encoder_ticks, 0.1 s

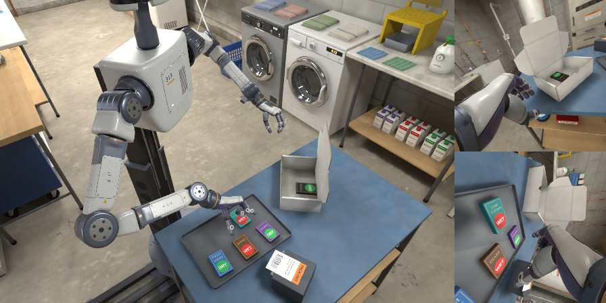R joints 11 56 -62 120 -17 -39 10, 429 -189 910, 63 -28 -72, 40 92 -1, 72, tips 15 -13 123, 15 106 124, 7 43 74, -10 40 66, -21 39 60. L joints -35 63 -6 112 10 -2 61, 407 325 937, 30 -37 -88, -93 10 -36, 32, tips 15 -23 124, 21 -70 125, 4 -70 125, -13 -71 122, -28 -73 109. Torso joints 862. Base. Camera 651 -788 1860, -30 67 -68, 93 36 -5
2171,2682,1344,3418,1857,1603,2161,72,15,-13,123,15,106,124,7,43,74,-10,40,66,-21,39,60,1647,2770,1981,3328,2157,2025,2743,32,15,-23,124,21,-70,125,4,-70,125,-13,-71,122,-28,-73,109,862,0,0,2048

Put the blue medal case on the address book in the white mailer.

2049,2715,1416,3396,1722,1623,2287,72,16,-12,123,15,106,124,7,44,73,-10,40,66,-21,40,59,1648,2770,1981,3328,2156,2024,2743,32,15,-23,124,21,-71,125,4,-70,125,-13,-70,122,-28,-73,109,862,0,0,2048
